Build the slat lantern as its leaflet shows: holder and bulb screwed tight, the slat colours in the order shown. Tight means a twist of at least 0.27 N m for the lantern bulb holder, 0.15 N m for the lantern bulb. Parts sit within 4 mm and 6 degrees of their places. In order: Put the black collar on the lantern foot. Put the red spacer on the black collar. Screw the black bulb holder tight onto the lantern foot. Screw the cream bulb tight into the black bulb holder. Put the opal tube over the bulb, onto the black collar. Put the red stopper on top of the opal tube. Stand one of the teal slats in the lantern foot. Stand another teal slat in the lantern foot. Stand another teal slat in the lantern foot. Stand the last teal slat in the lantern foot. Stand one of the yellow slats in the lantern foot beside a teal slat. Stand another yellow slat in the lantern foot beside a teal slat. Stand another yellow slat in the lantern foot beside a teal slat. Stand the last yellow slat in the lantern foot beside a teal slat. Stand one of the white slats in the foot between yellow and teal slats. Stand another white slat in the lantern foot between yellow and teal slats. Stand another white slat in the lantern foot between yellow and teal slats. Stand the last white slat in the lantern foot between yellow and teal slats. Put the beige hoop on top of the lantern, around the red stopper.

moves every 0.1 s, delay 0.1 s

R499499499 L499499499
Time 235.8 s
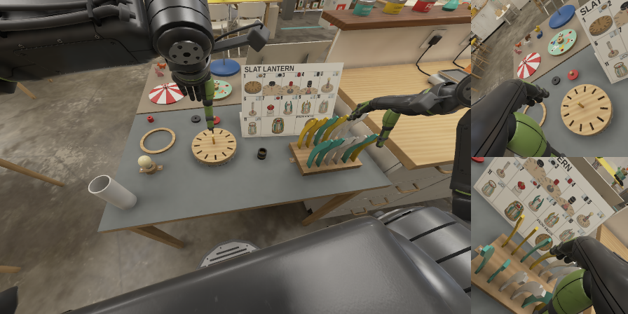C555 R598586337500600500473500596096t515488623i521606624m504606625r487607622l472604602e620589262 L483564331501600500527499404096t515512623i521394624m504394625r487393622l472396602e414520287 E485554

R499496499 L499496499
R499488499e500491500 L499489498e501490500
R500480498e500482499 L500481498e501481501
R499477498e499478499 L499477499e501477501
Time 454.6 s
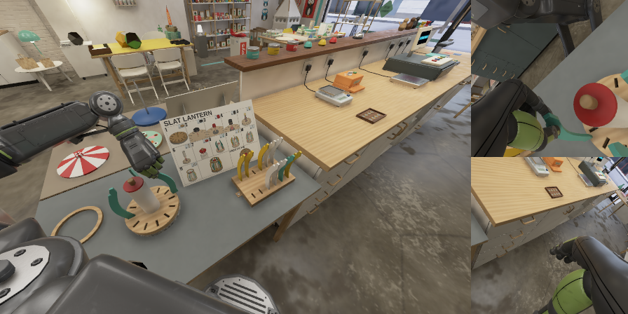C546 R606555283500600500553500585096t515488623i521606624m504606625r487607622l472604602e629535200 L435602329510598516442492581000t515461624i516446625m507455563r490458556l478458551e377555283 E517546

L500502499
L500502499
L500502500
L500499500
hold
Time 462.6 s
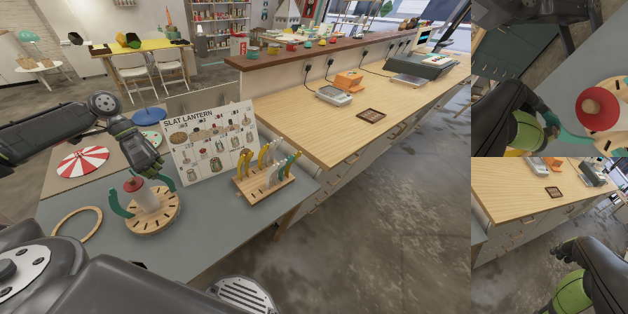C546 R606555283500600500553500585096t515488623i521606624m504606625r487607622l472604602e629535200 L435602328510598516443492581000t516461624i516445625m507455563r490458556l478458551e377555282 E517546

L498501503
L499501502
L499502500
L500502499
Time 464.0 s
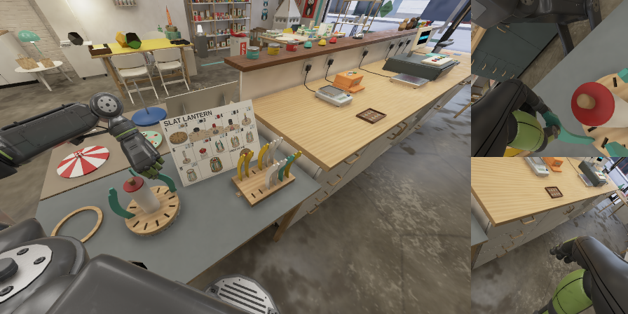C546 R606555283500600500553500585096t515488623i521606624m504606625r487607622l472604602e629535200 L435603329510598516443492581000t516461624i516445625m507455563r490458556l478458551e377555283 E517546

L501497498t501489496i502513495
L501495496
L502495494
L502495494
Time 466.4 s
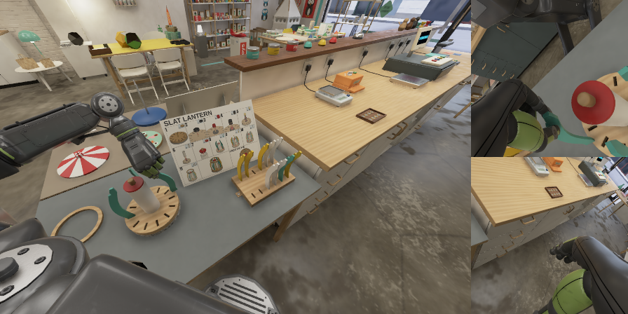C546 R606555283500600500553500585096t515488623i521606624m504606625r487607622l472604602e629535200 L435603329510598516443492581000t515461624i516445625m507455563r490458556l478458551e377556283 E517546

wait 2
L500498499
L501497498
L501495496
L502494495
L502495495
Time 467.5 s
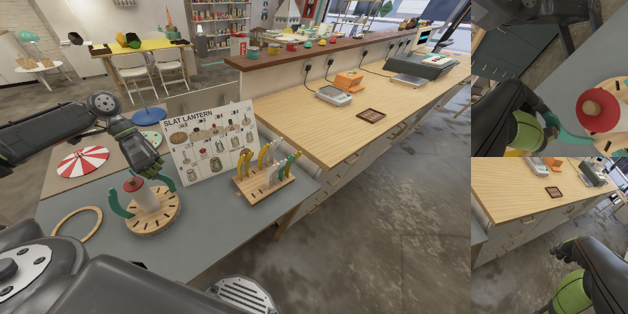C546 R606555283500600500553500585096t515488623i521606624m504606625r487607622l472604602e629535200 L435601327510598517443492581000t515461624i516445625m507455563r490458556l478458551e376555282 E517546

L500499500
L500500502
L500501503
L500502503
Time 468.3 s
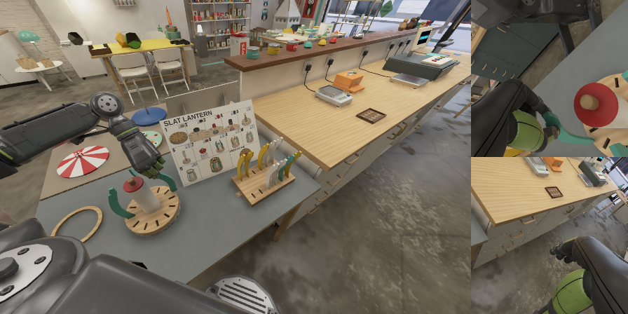C546 R606555283500600500553500585096t515488623i521606624m504606625r487607622l472604602e629535200 L435603329510598516442492581000t515461624i516445625m507455563r490458556l478458551e377556283 E517546

L500502499
L500502499
L500499499t503489497
hold
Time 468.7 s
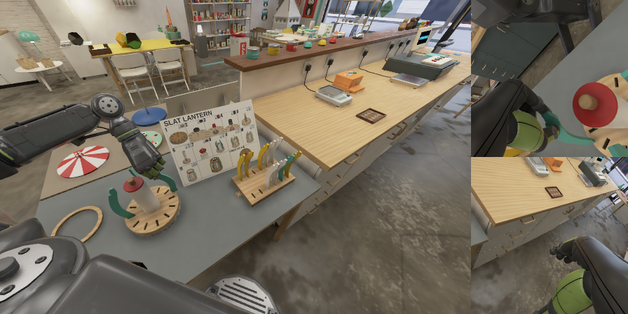C546 R606555283500600500553500585096t515488623i521606624m504606625r487607622l472604602e629535201 L435603329510598516443492581000t515461624i516445625m507455563r490458556l478458551e377556283 E517546

hold
hold
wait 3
L500498499
L500497498
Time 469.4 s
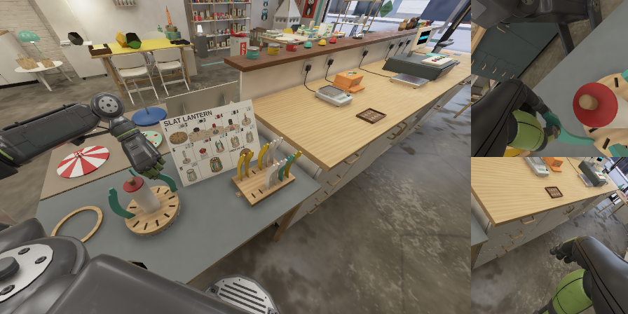C546 R606555283500600500553500585096t515488623i521606624m504606625r487607622l472604602e629535200 L435603328510598516443492581000t516461624i516446625m507455563r490458556l478458551e377556283 E517546

L501495496
L502495494
L502495494
L501496496
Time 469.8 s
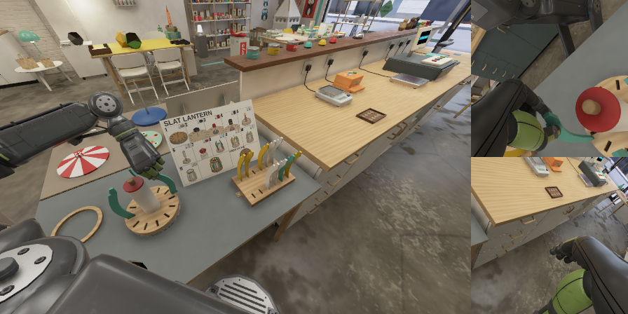C546 R606555283500600500553500585096t515488623i521606624m504606625r487607622l472604602e629535200 L436602327510598517443492582000t516462624i516446625m507455563r490458556l478458551e377555282 E517546

L500498498
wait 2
L500500500
L499500502
L499501503
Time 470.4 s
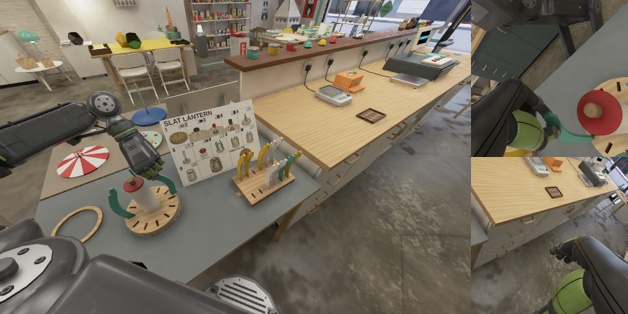C546 R606555283500600500553500585096t515488623i521606624m504606625r487607622l472604602e629535200 L436601326510598517443492581000t516462624i516446625m507455563r490458556l478458551e376555281 E517546

L498501503
L498501503
L498501504
L499501503t501488496
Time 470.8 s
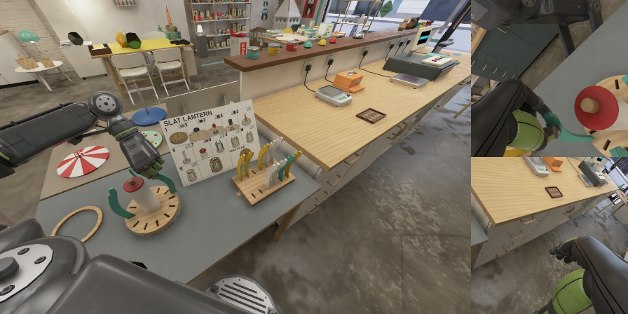C546 R606555283500600500553500585096t515488623i521606624m504606625r487607622l472604602e629535200 L435602328510598516443492581000t516462624i516446625m507455563r490458556l478458551e377555282 E517546

L500502501
L500502500
L500502500
L500502499
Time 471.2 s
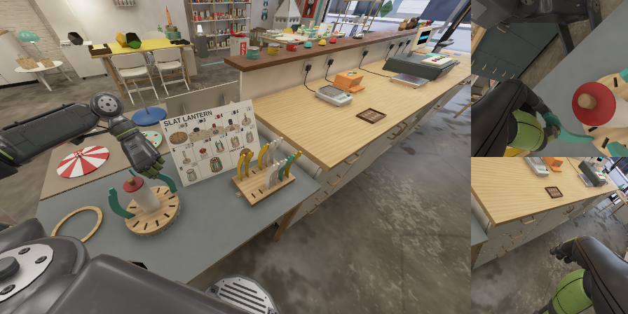C546 R606555283500600500553500585096t515488623i521606624m504606625r487607622l472604602e629535200 L435603329510598516443492581000t515461624i516446625m507455563r490458556l478458551e377556283 E517546

L500499499
hold
hold
hold
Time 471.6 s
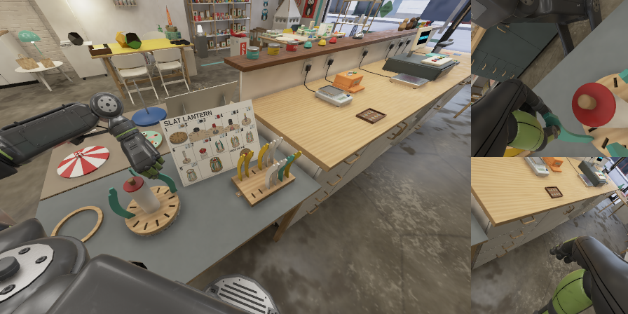C546 R606555283500600500553500585096t515488623i521606624m504606625r487607622l472604602e629535201 L435603329510598516443492581000t515461624i516446625m507455563r490458556l478458551e377556283 E517546

hold
hold
L501497499499500500500
L501495499497500501500
L502493499492500503500
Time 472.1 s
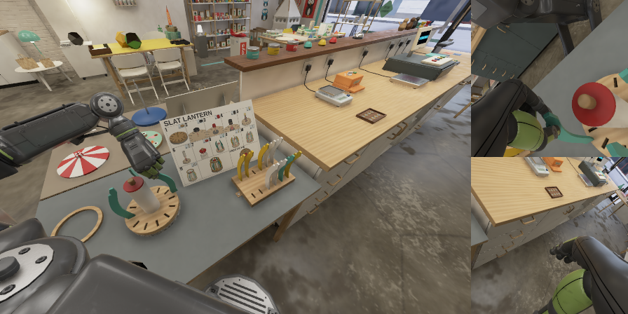C546 R606555283500600500553500585096t515488623i521606624m504606625r487607622l472604602e629535200 L435603329510598516443493582000t515461624i516446625m507455563r490458556l478458551e377556283 E517546

L503492497487501504500
L503495497488501503500
L503498498492500502500
L501499498495500501500
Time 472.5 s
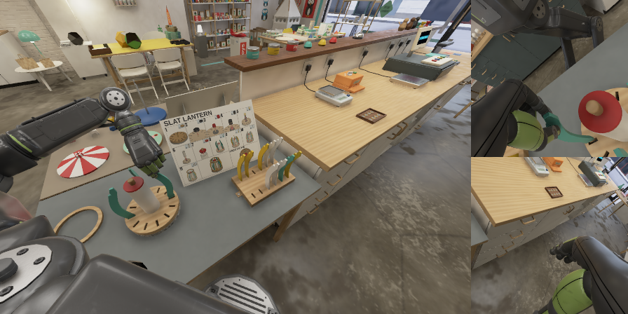C546 R606555283500600500553500585096t515488623i521606624m504606625r487607622l472604602e629535200 L436600327506600501443502582000t515461624i516446625m507455563r490458556l478458551e380558289 E517546

hold
L500499499
hold
L500499500
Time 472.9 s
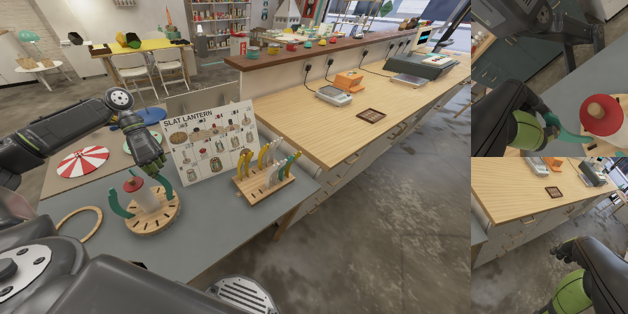C546 R606555283500600500553500585096t515488623i521606624m504606625r487607622l472604602e629535200 L436600327505600497443506582000t515461624i516446625m507455563r490458556l478458551e381559291 E517546

L499500501
L499501503
L499501504
L499501504
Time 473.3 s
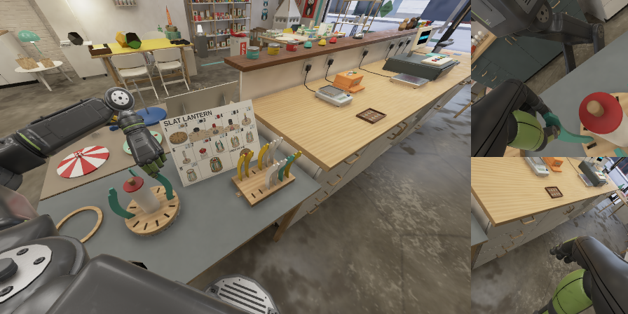C546 R606555283500600500553500585096t515488623i521606624m504606625r487607622l472604602e629535200 L436601328505600497443505582000t515461624i516446625m507455563r490458556l478458551e382559292 E517546

L498501504
L498501503
L499501501
L500502500
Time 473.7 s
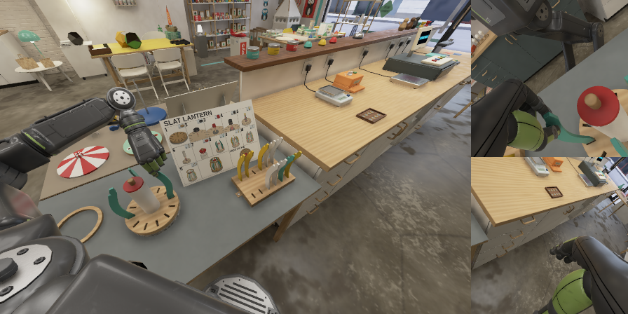C546 R606555283500600500553500585096t515488623i521606624m504606625r487607622l472604602e629535200 L435602330505600497443506582000t515461624i516446625m507455563r490458556l478458551e382560292 E517546

L500502499
L500502499
L500502499
L500502499
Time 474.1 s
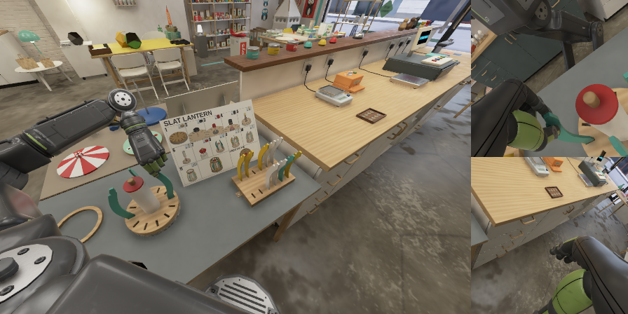C546 R606555283500600500553500585096t515488623i521606624m504606625r487607622l472604602e629535200 L435603330505600497443506582000t515461624i516446625m507455563r490458556l478458551e382560292 E517546

L500503499
L500503499
L500503499
L500504499
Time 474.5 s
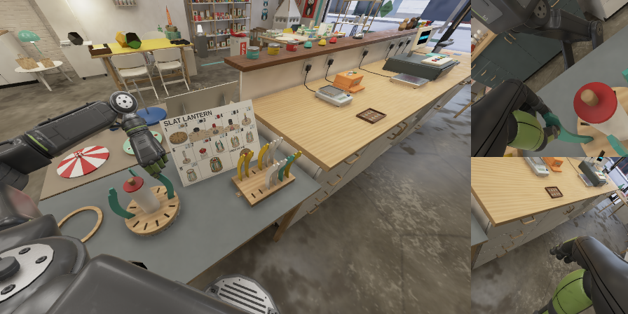C546 R606555283500600500553500585096t515488623i521606624m504606625r487607622l472604602e629535200 L435605330505600497443506582000t515461624i516446625m507455563r490458556l478458551e382560292 E517546

L500504499
L500504499
L500504500
L500504500
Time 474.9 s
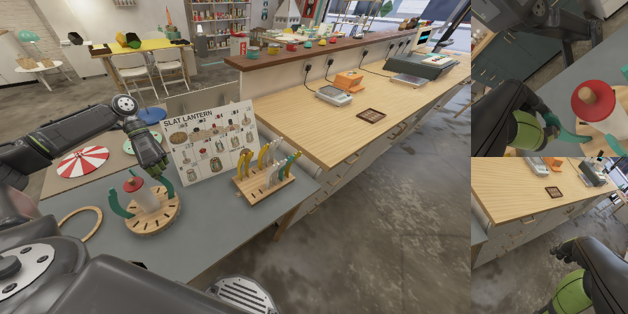C546 R606555283500600500553500585096t515488623i521606624m504606625r487607622l472604602e629535200 L435607330505600497443506582000t515461624i516446625m507455563r490458556l478458551e382561292 E517546

L500504499
L500499499
hold
hold
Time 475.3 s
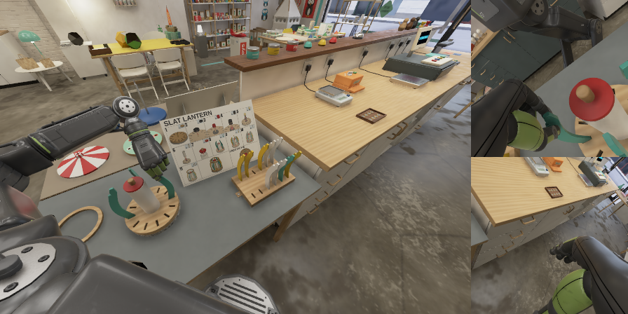C546 R606555283500600500553500585096t515488623i521606624m504606625r487607622l472604602e629535201 L435607330505600497443506582000t515461624i516446625m507455563r490458556l478458551e382561292 E517546

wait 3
Lt502489496i502511496
Lt501495499i501505499
Lt500501500i500499500
Lt500503500i500498500
Lt500505500i499496500
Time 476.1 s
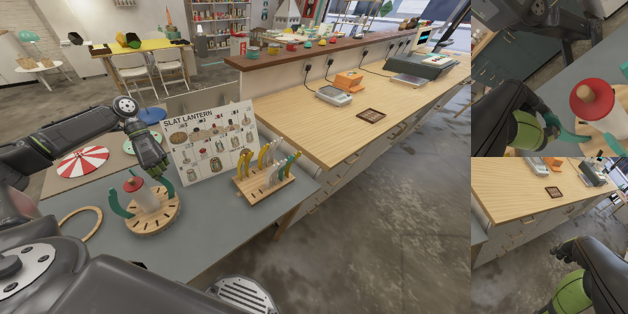C546 R606555283500600500553500585096t515488623i521606624m504606625r487607622l472604602e629535200 L435607330505600497443506582000t515463625i516444626m507455563r490458556l478458551e382561292 E517546

Lt500506500i499494500m500500502r500502502l500501501
Lt500504500m500501507r500502506l501502505
Lm500500505r500500505l500501503
Lm500500503r500500503l501502505
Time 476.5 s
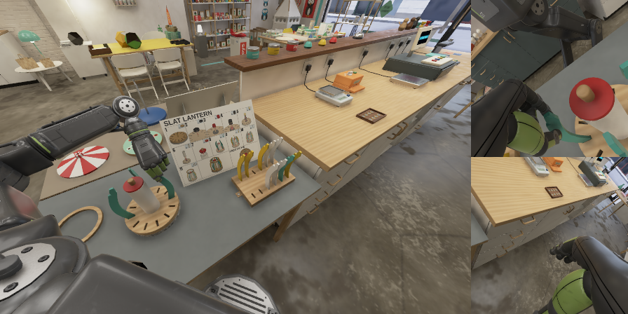C546 R606555283500600500553500585096t515488623i521606624m504606625r487607622l472604602e629535200 L435608330505600497443506582006t515468624i515439626m507456567r490460560l478460554e382561292 E517546

L500498499m500502504r500500502l501501504
L500493499m500502504r500500502
L500486499r500500502l500500502
L501477499500499500500m500500502r500500502l500500502
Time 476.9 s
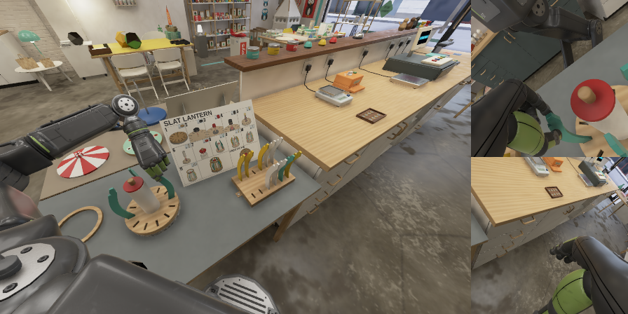C546 R606555283500600500553500585096t515488623i521606624m504606625r487607622l472604602e629535200 L435606330505600497443505582005t515468624i515438626m507458572r490459563l479461558e382561292 E517546

L503471499500498500500r500500502
L512470502500493500500m499499502r500500502
L523471506500488501500
L536474509500483501500r500501501
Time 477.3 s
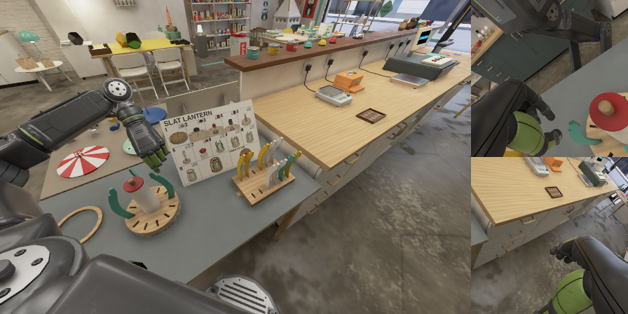C546 R606555283500600500553500585096t515488623i521606624m504606625r487607622l472604602e629535200 L439594331505600497437505578006t515468624i515438626m506457573r490459565l478461560e383559293 E517546

L546478511500478500500
L552482512501476500500
L554485513501477500500e517497521
L556489512500478500500
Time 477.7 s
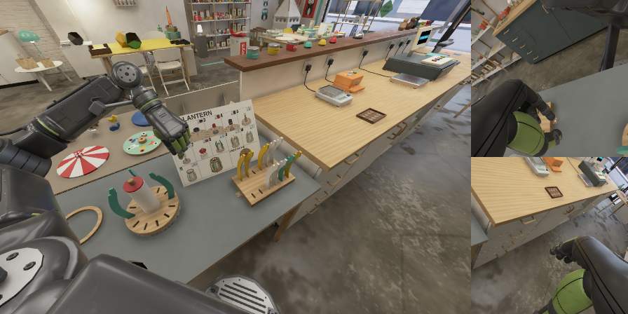C546 R606555283500600500553500585096t515488623i521606624m504606625r487607622l472604602e629535200 L459585336504600499416503554006t515468624i515438626m506457574r490460566l479461560e388560301 E517546

L557492512500478500500
L557496511501478500500
L557498511501479500500
L557501511501480500500
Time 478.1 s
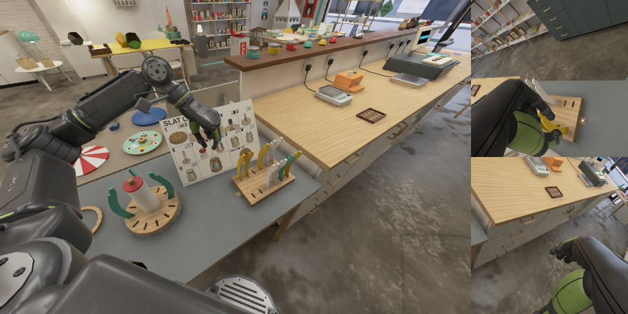C546 R606555283500600500553500585096t515488623i521606624m504606625r487607622l472604602e629534200 L483583341502600500403502524006t515468624i515438626m506457574r490460566l479461560e398559311 E517546

L557503511501480500500
L557505510501481500500e536495521
L557507510501481500500
L557509510500481500500
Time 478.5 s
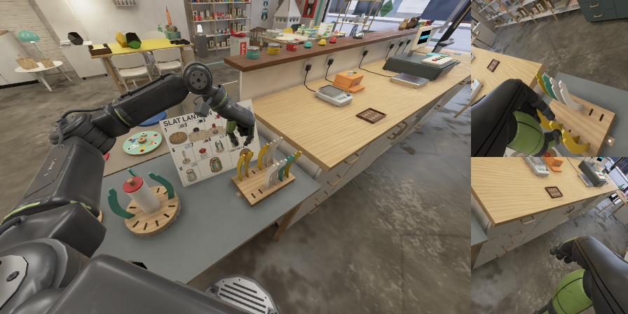C546 R606555283500600500553500585096t515488623i521606624m504606625r487607622l472604602e629535200 L508584346501600501400501495006t515468624i515438626m506457574r490460566l479461560e414558321 E517546

L556511510500481500500
L555513510501481500500
L554515509501481500500
L551517508501482500500
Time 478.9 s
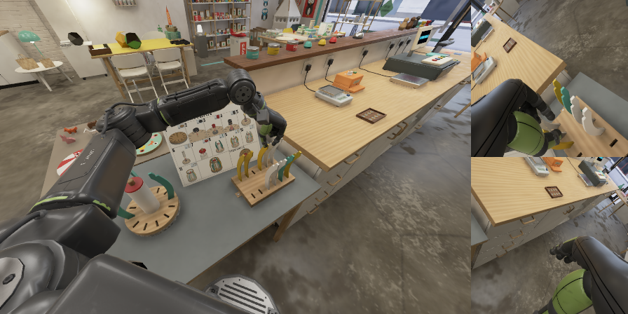C546 R606555283500600500553500585096t515488623i521606624m504606625r487607622l472604602e629535200 L533590350500600500405500467006t515468624i515438626m506457574r490460566l479461560e434557328 E517546

L546517508501483500500e546500502
L533514506501487500500e536499500
L520509504501492500500
L508506502501496500500
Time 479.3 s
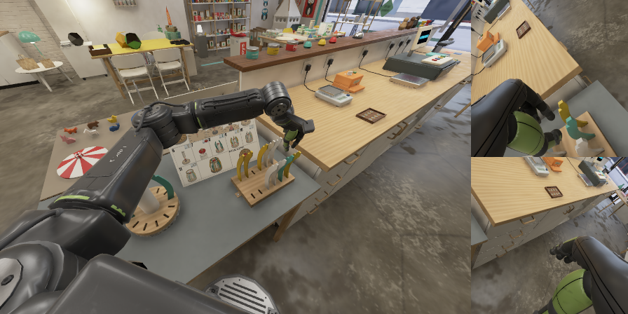C546 R606555283500600500553500585096t515488623i521606624m504606625r487607622l472604602e628535200 L551596353500600500415499448006t515468624i515438626m506457574r490460566l479461560e453557330 E517546

hold
hold
hold
L499499499
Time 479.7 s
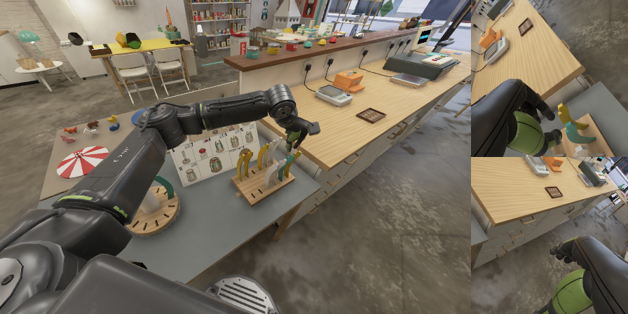C546 R606555283500600500553500585096t515488623i521606624m504606625r487607622l472604602e628534200 L552597353500600500416500446006t515468624i515438626m506457574r490460566l479461560e456557329 E517546

hold
hold
L497498499
hold
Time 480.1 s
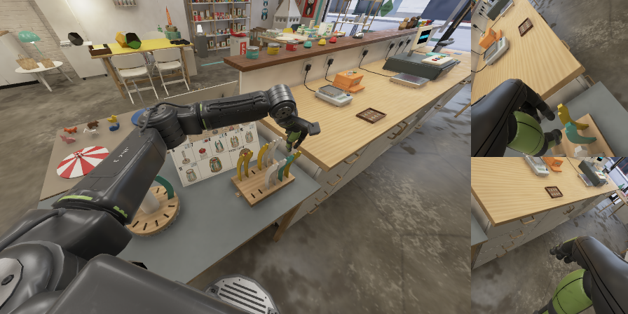C546 R606555283500600500553500585096t515488623i521606624m504606625r487607622l472604602e628535200 L552597353500600500416500446006t515468624i515438626m506457574r490460566l479461560e456557329 E517546

hold
L499499499
hold
L499501499
L499505498
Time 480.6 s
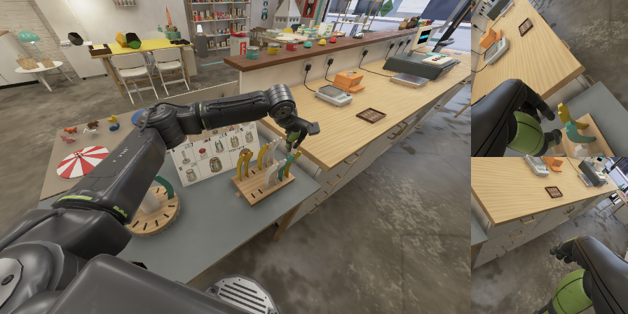C546 R606555283500600500553500585096t515488623i521606624m504606625r487607622l472604602e628535200 L552597353500600500416500446006t515468624i515438626m506457574r490460566l479461560e455557329 E517546

L499511497
L498517498
L498521499
L498522499
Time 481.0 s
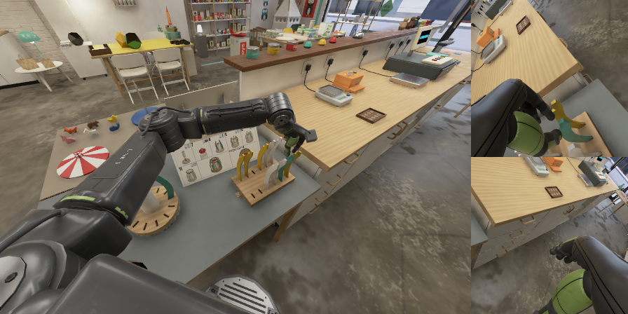C546 R606555283500600500553500585096t515488623i521606624m504606625r487607622l472604602e628535200 L552603352500600500416500446006t515468624i515438626m506457574r490460566l479461560e455560329 E517546

L499519499
L499513499
L499507499t500495500i501506500
hold
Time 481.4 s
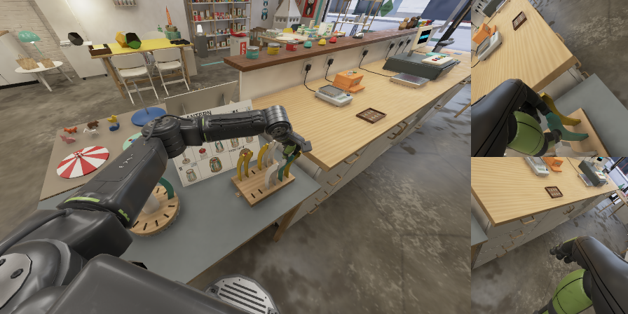C546 R606555283500600500553500585096t515488623i521606624m504606625r487607622l472604602e628535200 L552610352500600500416500446006t515468624i515438626m506457574r490460566l479461560e455565329 E517546

Lt500495500i501506500
Lt500495500i500506500
Lt500496500i500506500
Lt500499500i500503499
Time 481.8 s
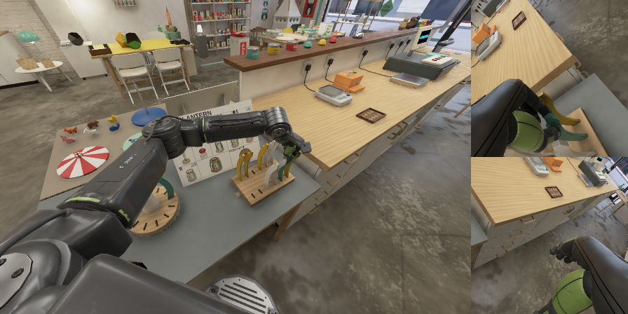C546 R606555283500600500553500585096t515488623i521606624m504606625r487607622l472604602e628535200 L552611352500600500416500446000t515463625i516444627m506457574r490460566l479461560e455565329 E517546

Lt500495498i501507497m500500499r500500499l500500499
Lt501489496i502511496m501500497r500500497l501500497
Lt501487495i502513495
Li502512495m500500497r500500497
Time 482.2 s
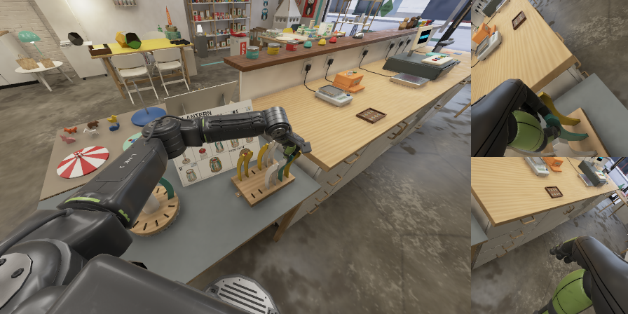C546 R606555283500600500553500585096t515488623i521606624m504606625r487607622l472604602e628535200 L552611352500600500416500446000t515462624i516446626m506457572r490460564l479461558e455565329 E517546

Li502513495m500500497r500500497l501500497
Lt501487496m500500497
Lm500500497r500500497
L499496499m500500497r500499497l500500498
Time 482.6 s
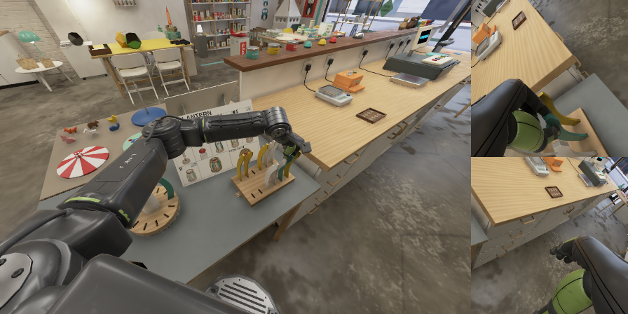C546 R606555283500600500553500585096t515488623i521606624m504606625r487607622l472604602e628535200 L552611352500600500416500446000t515462624i516446626m506457569r490460561l479461555e455565329 E517546

L499490499
L500482498m500500497r500499497l500500498
L500475497e502486501
L504474491500499500500e507484501
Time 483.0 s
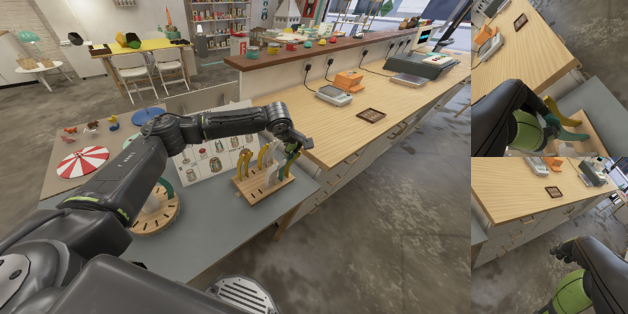C546 R606555283500600500553500585096t515488623i521606624m504606625r487607622l472604602e628535200 L552606352500600500416500446000t515462624i516446626m506457565r490459558l479461553e455564329 E517546

L511480482500497500500m500499498r500499499l500499499e514486500
L513488470499492500500
L511490462500485500500
L500492459500476500500m500499499r499499499l500499499
